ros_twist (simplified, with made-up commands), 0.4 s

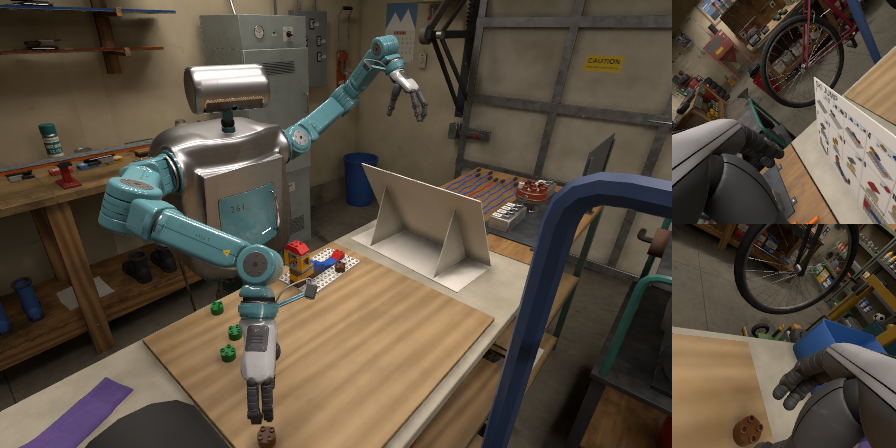R 668 -352 103, 0 1 -100, 66 -75 -1, 44, tips 15 17 124, 24 76 125, 7 76 126. L 347 478 407, 0 0 -100, -100 0 0, 96, tips 15 12 123, 21 -106 124, 4 -106 125. Base. Camera 1058 -605 657, -61 65 -45, 73 68 1

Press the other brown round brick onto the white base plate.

right_twist: {linear: {x: 0.013, y: -0.025, z: -0.045}, angular: {x: -0.01, y: 0.01, z: -0.15}}
right_gripper: {position: 0.044}
right_thumb: {thumb_x: 0.000, thumb_y: 0.000, thumb_z: 0.000}
right_index: {index_x: 0.000, index_y: 0.000, index_z: 0.000}
right_middle: {middle_x: 0.000, middle_y: 0.000, middle_z: 0.000}
left_twist: {linear: {x: 0.000, y: 0.000, z: 0.000}, angular: {x: 0.00, y: 0.00, z: 0.00}}
left_gripper: {position: 0.096}
left_thumb: {thumb_x: 0.000, thumb_y: 0.000, thumb_z: 0.000}
left_index: {index_x: 0.000, index_y: 0.000, index_z: 0.000}
left_middle: {middle_x: 0.000, middle_y: 0.000, middle_z: 0.000}
cmd_vel: {linear: {x: 0.000, y: 0.000}, angular: {z: 0.000}}
